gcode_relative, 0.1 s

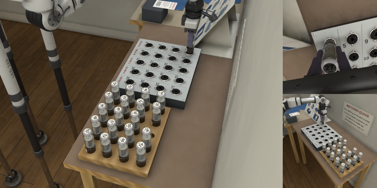R 758 242 104, 2 1 -100, -2 -100 -1, 29. Base. Camera 879 -885 861, -21 69 -69, 96 28 -1

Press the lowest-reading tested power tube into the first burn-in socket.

G91 G1 X0.0 Y0.0 Z-2.7 A0.0 B0.0 C0.0 S20.8
